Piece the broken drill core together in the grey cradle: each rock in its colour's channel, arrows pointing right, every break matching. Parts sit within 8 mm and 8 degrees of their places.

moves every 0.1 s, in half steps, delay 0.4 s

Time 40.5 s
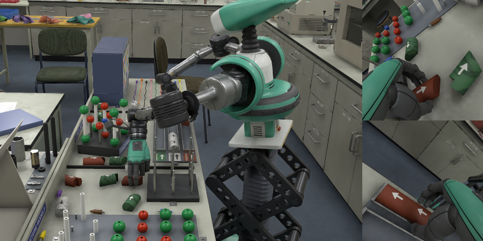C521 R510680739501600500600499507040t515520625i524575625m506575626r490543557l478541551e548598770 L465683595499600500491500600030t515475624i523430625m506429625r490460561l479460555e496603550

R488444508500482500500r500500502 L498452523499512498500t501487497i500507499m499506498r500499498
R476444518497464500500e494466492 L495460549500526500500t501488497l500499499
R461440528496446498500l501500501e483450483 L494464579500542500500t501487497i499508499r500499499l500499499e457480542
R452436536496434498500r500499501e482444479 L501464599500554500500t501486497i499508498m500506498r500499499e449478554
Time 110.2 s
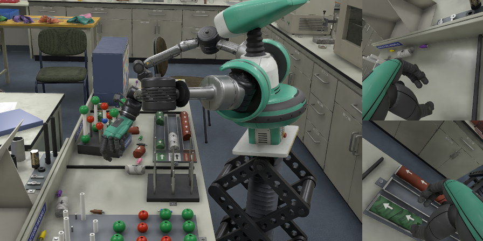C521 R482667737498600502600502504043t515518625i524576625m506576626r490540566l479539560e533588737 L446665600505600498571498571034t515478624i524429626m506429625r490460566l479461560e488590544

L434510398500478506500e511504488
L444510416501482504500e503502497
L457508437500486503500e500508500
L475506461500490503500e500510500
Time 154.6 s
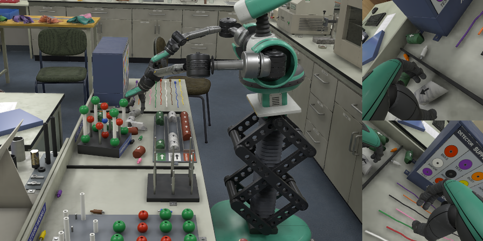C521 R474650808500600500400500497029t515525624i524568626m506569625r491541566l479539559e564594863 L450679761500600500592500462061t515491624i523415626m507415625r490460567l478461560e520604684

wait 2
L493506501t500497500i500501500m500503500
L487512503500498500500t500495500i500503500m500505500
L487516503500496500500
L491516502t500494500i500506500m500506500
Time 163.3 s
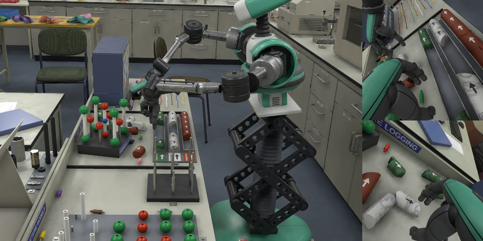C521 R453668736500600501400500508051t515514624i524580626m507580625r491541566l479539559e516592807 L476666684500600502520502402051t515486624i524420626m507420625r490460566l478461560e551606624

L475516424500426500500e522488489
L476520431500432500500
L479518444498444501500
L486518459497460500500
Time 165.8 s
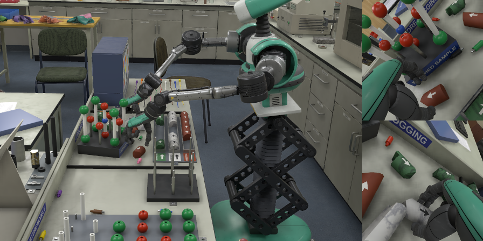C521 R446684734500600500401500510032t515522624i523569626m507569625r490541565l479539559e515603797 L464673653500600500596500470051t515486624i524420626m507420625r490460566l478461560e564604616

R520448493500498500500t501515497i499492498m499493498r500501497l500500498
R544458486500496500500t501512498i499493498m499494498l500500498
R570464477500494500500t501509499i499494499m500496499r500501497l500500498
R590466470500492500500t501507499i499496499m500497499l500501498
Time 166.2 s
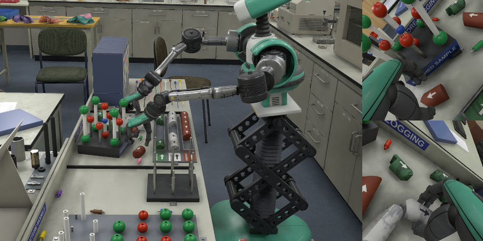C521 R446679734500600500401500510031t515523624i524568625m507569625r490541561l479540555e515600798 L464673653500600500596500470051t515486624i524420626m507420625r490460566l478461560e564604616

R602474466502490499500t501507499r500501498l500501499
R605480466502490499500t501506499i500497499m500498499r500501500l500501500
R606490465502490499500t500505499l500500501
R605496466500492500500r500500502l500500502
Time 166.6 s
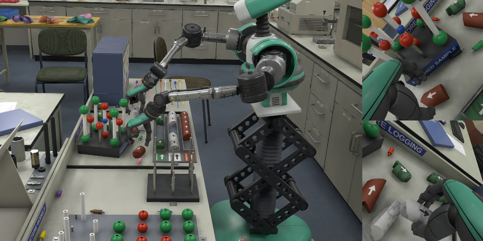C521 R454670732500600500400500508032t515522624i524568625m506569625r490541558l479540552e515594802 L464673653500600500596500470051t515486624i524420626m507420625r490460566l478461560e564604616

R601504467499492498500t500508498i499496499m500497499
R590510470499492498500t501511498i499494499m500496499r499500500l501500500
R571518479502494499500t501513498m500495499r500501498
R550522484502496499500t501515497i499492498m500494498l500501498
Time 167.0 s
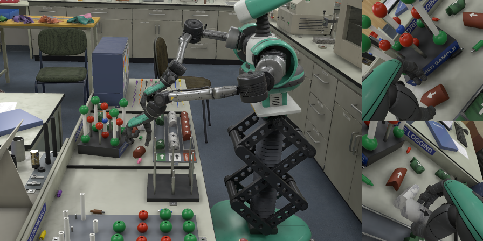C521 R474666724499600500400499501033t515521624i524568625m506569625r490542557l478541552e516590803 L464673653500600500596500470051t515486624i524420626m507420625r490460566l478461560e564604616

R526514491t501514497
R509504498t501511497i499493498
Rt501510498i499494499m499495499
Rt501510498i499495499m499496499
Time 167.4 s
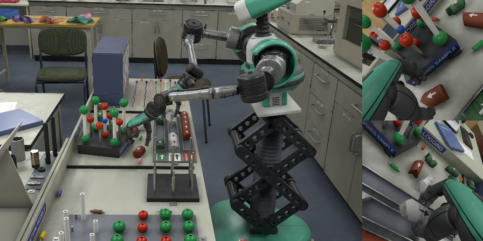C521 R493668718499600500400499496032t515522624i524568626m507569625r490542558l479541553e515590799 L464673653500600500596500470051t515486624i524420626m507420625r490460566l478461560e564604616

R500500500t501512498i499494499m499495499 L502500499
R497508500499502498500r499500499 L502510499
R494518500 L500522497500502500500
R496522501499502498500t501510498m500495498 L500532500498504501500
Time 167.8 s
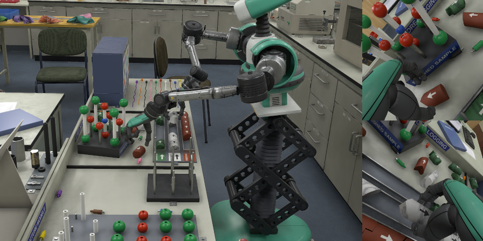C521 R496670717500600500400500495032t515522624i524568625m507569625r490543557l478542551e515591797 L464673653500600500596500470051t515486624i524420626m507420625r490460566l478461560e564604616

R500520500t501509498i500494498m500496498 L500534500t500497500i500503500m500503500
R502518499t501508499i500495499m500496499 L500532500t500492500i500509500m500509500
R501520502m500497499 L500528500t500497500i500502500m500502500
R501520504t501512498i499494499m500496499 L501522502t501487498i499506499m499506498r500500498l501500498
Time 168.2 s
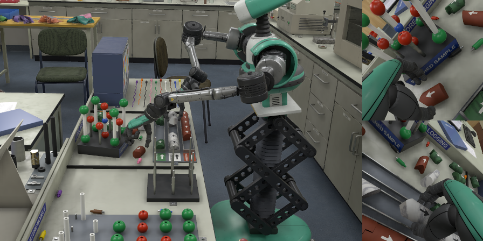C521 R496671717500600500400500496032t515522624i523568626m506569626r490543556l478542551e515592797 L464674652500600500596500470051t515486624i524420626m507420625r490460566l478461560e564604616

R500518506t500509498i499495499m500497499 L500512500t500498500i500504500m500504500r500500501l501500500
R498512507t500503500i500498500m500499500 L500504500t500497500i500506500r500500501
R500508506t500499500i500501500m500501500 L502502499i500501500m500500501r500500501l500500501
R501504504t500498500i500501500m500501500 Lt501486497i499505499m500504498r500500498l500500499
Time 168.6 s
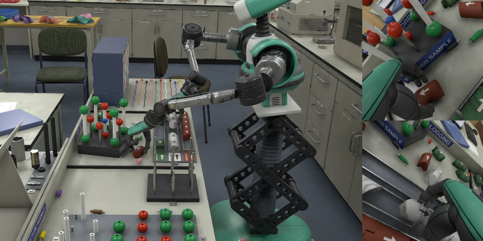C521 R495676717501600499400501497032t515521624i524568626m506569625r489543556l478542551e515594796 L464681652500600500595500469040t515481624i524426626m507426626r490460566l478461560e562606617

Rt500498500i500502500m500502500 Lt503474492i499509497m499509496r500500497l500500497
Rt500498500i500503500m500503500 Lt503473491i499512497m499512496r500500497
Rt500497500i500504500m500505500 Lt503474492i499514497m499513496r500500497l501500497
Rt500499500 Lt502476493r500500497
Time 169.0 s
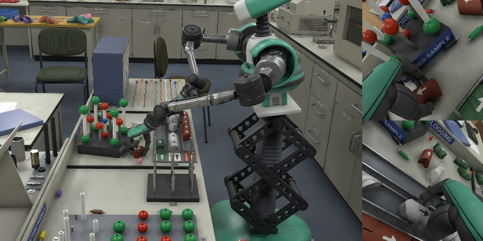C521 R495680718501600499400501497034t515521625i524569626m506569626r489543556l478542551e515596797 L464683652499600500595500469034t515478624i524429626m507429626r490460566l479461559e562607617

Ri500503500m500505501r500499501l500499501 Lt502477493r500500497l501499498
R500496500m500502500r500499502l500500503 L500496500t502480494i499511497m500510497r500500497l500500498
R500486500r500498506l500499504 L501486502t501483496i499509498m500508498l500500498
R500472500t500499500i500502500m500501500r500499504l502497504 L501472502t501486496i499507498m500506498r500499497l500500498
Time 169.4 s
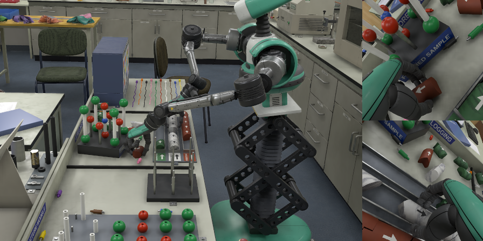C521 R495680718501600499400501497038t515519625i524571626m506571625r489543556l478542551e515596797 L464683652500600500595500469030t515474623i523429625m506429625r490460563l479461557e562607617

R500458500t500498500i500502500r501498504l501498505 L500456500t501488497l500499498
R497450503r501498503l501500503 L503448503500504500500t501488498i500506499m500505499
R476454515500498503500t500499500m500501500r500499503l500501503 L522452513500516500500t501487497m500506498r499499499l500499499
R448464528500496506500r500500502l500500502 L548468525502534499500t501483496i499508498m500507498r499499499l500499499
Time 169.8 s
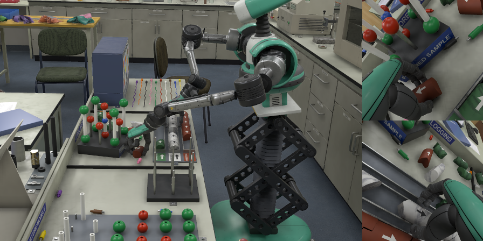C521 R495679718501600499400501497043t515518625i524575626m506576625r490541558l478541553e515596797 L464683652500600500595500469030t515475624i524430625m506429625r491460559l479460554e562607617

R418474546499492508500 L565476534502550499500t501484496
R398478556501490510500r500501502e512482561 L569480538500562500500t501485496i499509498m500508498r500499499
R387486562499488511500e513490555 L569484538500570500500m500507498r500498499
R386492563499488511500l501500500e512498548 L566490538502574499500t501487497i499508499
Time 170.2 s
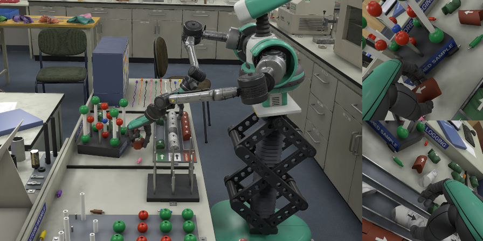C521 R494671719501600499400501497046t515516625i524577626m506577626r490539563l478540558e515591800 L464675653499600500594500467031t515475624i524429625m506429625r491459557l479459552e565605615

R386498563498488513500e512504545 L564494532502574499500t501488497i499507499m500505499
R386500563498490513500e509514535 L560496528502574499500
R388506563498490513500e505518525 L558498522502574499500t501490498i499506499m500504499
R390510562498490513500 L557500520500574497500t501491498
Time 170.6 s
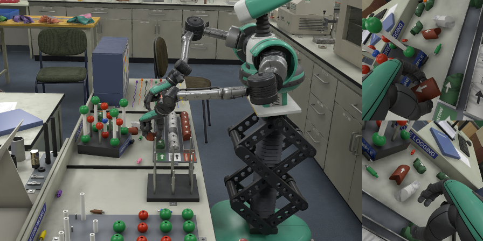C521 R474666730494600499401494490046t515516624i524577626m506577626r490540565l478539559e517588811 L479670660499600499572500431029t515474624i524430625m507430625r490458556l478458551e572604613

R395516558498490513500 L553500516500572497500t501492499i500505499m499504499e481498506
R403522553498490510500 L550500513502572499500t501493499m499503499e475500508
R424528541498492507500 L546500508502574499500t501494499i500504499e475498508
R447526527498494507500 L545500504499574498500t501494499m500502499r500501501l500500501
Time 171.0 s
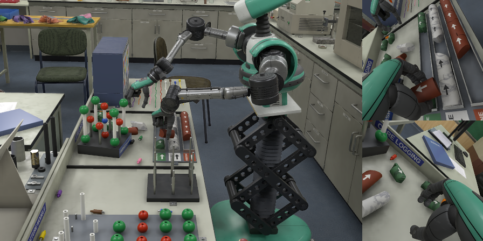C521 R453666741487599498402487483046t515516624i524577626m506577626r490540566l479539559e519590818 L490669665499600500534500406029t515474624i523430626m507430625r490457556l478458551e573604613

R475518514 L539498503499574498500t501495499i499503499m500501500r500501502l500501502
R491506505 L535498501499574498500t501496499r500501503
L527498501500572497500l501501502
L521498500500572497500t501494499
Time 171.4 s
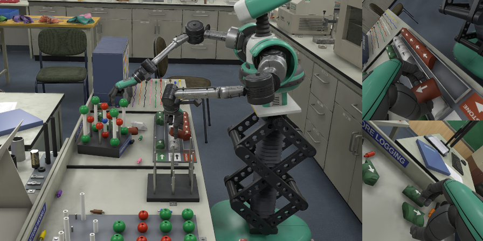C521 R431670754480598495405480475046t515516624i524577626m506577626r490540566l479539559e519594818 L502669668499600501478500403030t515475624i524430626m506430625r490457556l478458551e569604614

L516500500499572498500t501491498i500504499m500503499l501500500
L513500500500572500500t501490498i500505499m500504499r500500498l500499499e462496520
L508500501500568500500r500499498l500499498
L507500502499562498500t501490498i499506499r500499498
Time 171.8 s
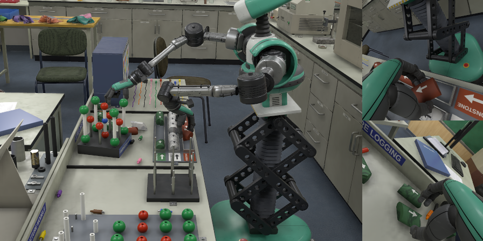C521 R427672756478597494406478474046t515516624i524577626m506577626r490540566l479539559e518597817 L509669668499600500432500426031t515476624i523430625m506430626r490458559l478460553e563605616

L507502505499550498500r500499498
L507504505500536500500
L504502502500520500500t501492498m500503499l500499499
L503500500
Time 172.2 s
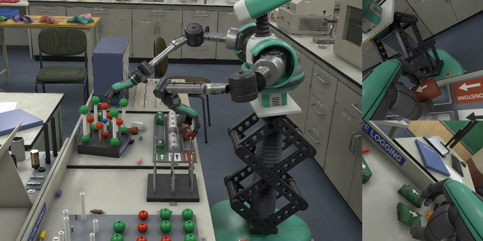C521 R427672756478597494406478474046t515516624i524577626m506577626r490540566l479539559e518597817 L512669667500600501405500468030t515475624i524430625m506430626r490458558l478459553e556605620

Li500505499
hold
R500500500 L501498502496500501500t501491498
R499510498 L501502504480498501500
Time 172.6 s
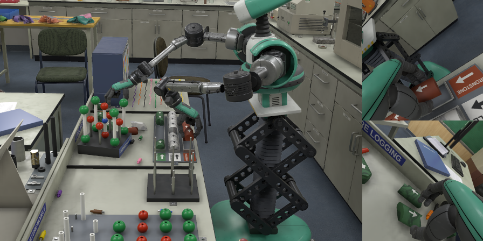C521 R427672756478597494406478474046t515516624i524577626m506577626r490540566l479539559e518597817 L513670668500600500400500496030t515475624i523430625m506430626r490457556l478458551e552605622

R497520497 L498506507467496502500
R495530497 L498514507472496501500
R492534499 L498518504484498500500
R493532498 L500518500
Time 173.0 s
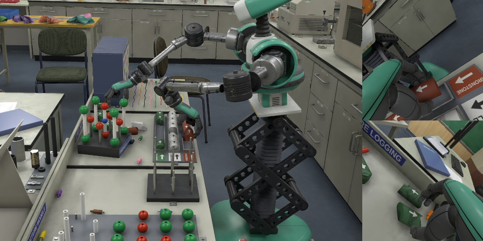C521 R427672756478597494406478474046t515516624i524577626m506577626r490540566l479539559e518597817 L513670668500600499400500496030t515475624i524430625m506430625r490457556l478458551e552605623

R496526498 L502516499498500501500e495498504
R496518498 L502516499
R499514498 L500516500
R500508500500500494500 L502518499
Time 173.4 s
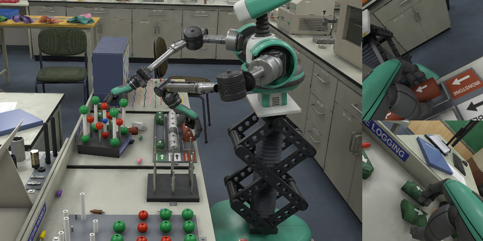C521 R426679756479597494406478474046t515516624i524577626m506577626r490540566l479539559e517600815 L512673669500598481400498494030t515475624i524430625m506430625r490457556l478458551e547606626

R501504502504500486500t500503500i500495500m500497500 L500518494t500493498i499504499m500502499
R500504503508502475500t500505500i500493500m500494500e493494470 L500514494t500498500i500501500m500501500
R498504501511502467500i500493500 L500508494t500501500i500499500m500499500
R502504499508500472500t500504500i500499499m500494500 Lt500501500
